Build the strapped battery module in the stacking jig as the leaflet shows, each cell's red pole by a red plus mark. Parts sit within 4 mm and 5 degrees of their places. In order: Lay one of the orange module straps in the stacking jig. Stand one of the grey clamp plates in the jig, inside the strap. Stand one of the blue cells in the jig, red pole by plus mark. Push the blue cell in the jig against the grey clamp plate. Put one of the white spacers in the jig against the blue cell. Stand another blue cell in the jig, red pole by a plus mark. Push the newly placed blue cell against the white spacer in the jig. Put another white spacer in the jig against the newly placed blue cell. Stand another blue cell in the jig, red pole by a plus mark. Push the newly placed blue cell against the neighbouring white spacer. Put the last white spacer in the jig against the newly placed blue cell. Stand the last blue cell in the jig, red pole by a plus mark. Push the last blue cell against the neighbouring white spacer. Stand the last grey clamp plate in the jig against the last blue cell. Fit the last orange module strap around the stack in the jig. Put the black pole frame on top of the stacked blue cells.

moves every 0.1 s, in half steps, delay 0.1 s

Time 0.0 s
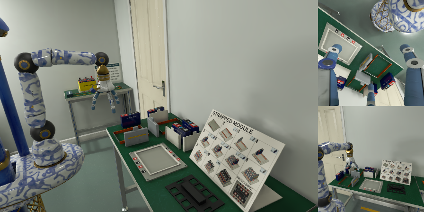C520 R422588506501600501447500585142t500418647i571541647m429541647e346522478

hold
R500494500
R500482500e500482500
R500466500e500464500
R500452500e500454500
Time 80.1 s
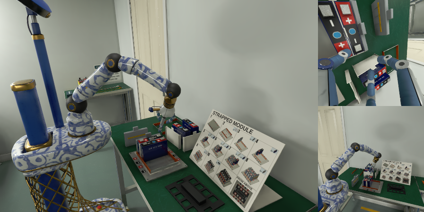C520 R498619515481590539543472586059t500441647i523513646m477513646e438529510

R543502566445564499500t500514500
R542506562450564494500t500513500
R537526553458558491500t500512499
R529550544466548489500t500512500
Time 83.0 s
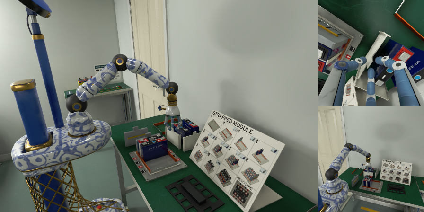C520 R511637531500600500587500549023t500481647i517510647m482510647e440535537

Rt500505500i495497500m504497500
Rt500505500i495497500m505498500
Rt500505500i495497500m505498500
Rt500505500i495497500m505498500
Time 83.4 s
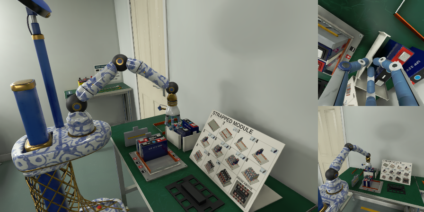C520 R511637531500600500587500549013t500486647i512507647m486508647e440535537

Rt500505500i495497500m505497500
Rt500500499i494496499m505497500
Rt500502499i497497498m502498499
Rt500514493i485490489m514491490
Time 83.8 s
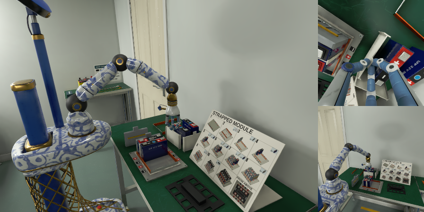C520 R511637531500600500587500549004t500488647i507505648m492505648e440535537

Rt500525485i474484478m525485479
Rt500530479i468480468m531481470
Rm530481471
Rm530481471
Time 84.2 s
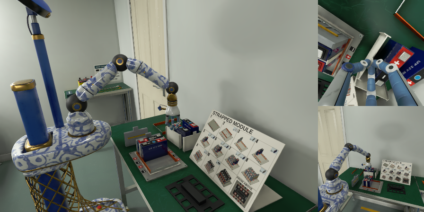C520 R511637531500600500587500549000t500492646i505504646m494505645e440535537

Ri470479470
hold
R500496500
R500482500
R500462498
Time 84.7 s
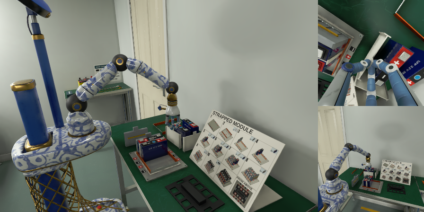C520 R511636531500600499587500549000t500492646i505504646m494505645e439534537

R500430498
R500404500
R495390497500498500500e467462495
R492390491500492500500e466464491
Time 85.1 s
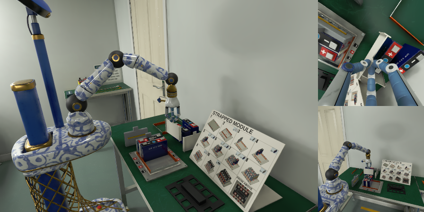C520 R510618531500600500587500549000t500492646i505504646m494505645e434527536

R482408477500478500500e467462481
R469432460500464502500
R454456441500448502500i468480469
R443472426500434502500
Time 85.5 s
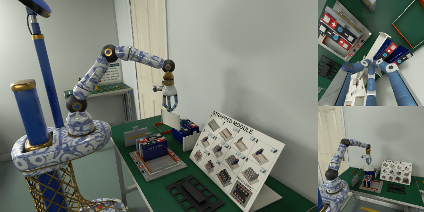C520 R506603525500600500576500565000t500492646i505504646m494505645e428521532

R436476417498424502500
R433476412498418502500
R440478406498412502500
R450480403498408502500
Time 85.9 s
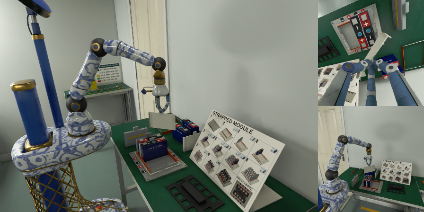C520 R493598507501600499530500595000t500492646i504505646m494505645e417512522

R464488404498408502500
R476500415498414502500
R488528437498434502500
R494556461498458500500
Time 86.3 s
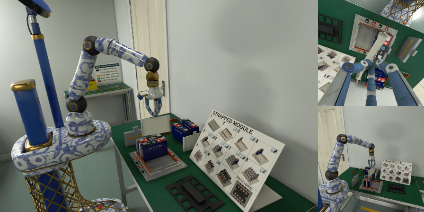C520 R486599487501600498464502593000t500492646i504505646m494505645e412509512

R497578482500480500500
R499586494
R500588500
R500586502e539524504
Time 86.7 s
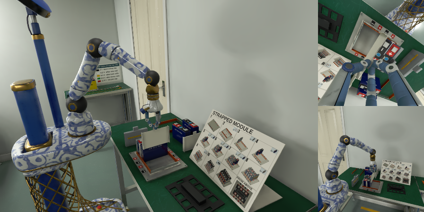C520 R485616485500600499456501590000t500492646i504505646m494505645e419513511

R500568502
R500548500
R500524500
hold
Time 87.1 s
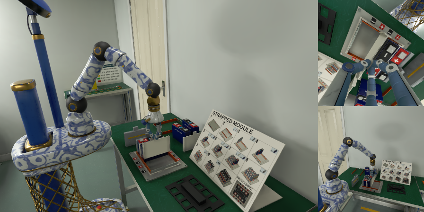C520 R485627485501600498457502590000t500492646i504505646m494505645e424516511

hold
hold
R504500510495500509500
R507504519492498515500
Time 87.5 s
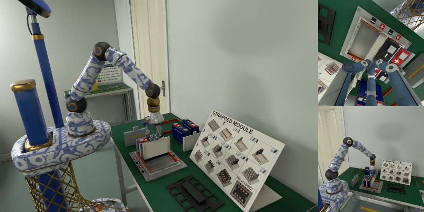C520 R485627485500600498457502590000t500492646i504505646m494505645e424516511

R507512517494498513500
R503516506
R504512501
R509506505
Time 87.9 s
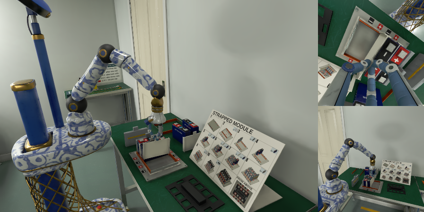C520 R487630488493600495456501590000t500492646i504505646m494505645e429520513

R505508503502500498500
R498512498503500493500
R489514494505500491500
R487514494504500489500
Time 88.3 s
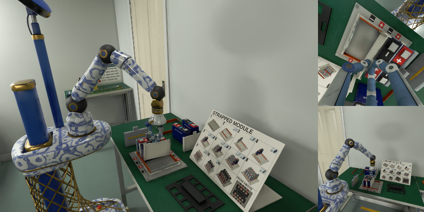C520 R487632488496600496456501590000t500492646i504505646m494505645e429520513

R488512498503500491500
R490506502503500493500
R491502508
R491502509
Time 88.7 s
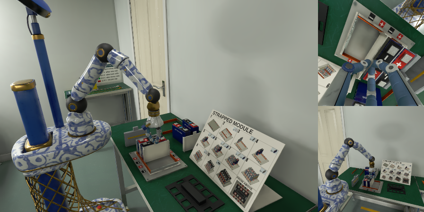C520 R485634488501600499456502590000t500492646i504505646m494505645e427518511

R495504509
R499506504
hold
hold
